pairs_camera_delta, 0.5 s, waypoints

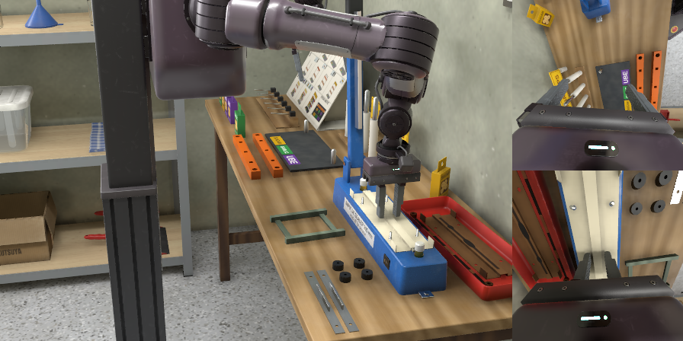R 284 87 1464, 1 92 38, -98 9 -18, 26. L 177 -259 1782, 22 93 31, -97 18 15, 110. Base. Camera 726, -1 -92 -38

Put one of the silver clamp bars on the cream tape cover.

R: position x=-36 y=-6 z=-65 grip=-11 | L: position x=+0 y=+0 z=+0 | base forward=+0 left=+0 turn_left=+0.0
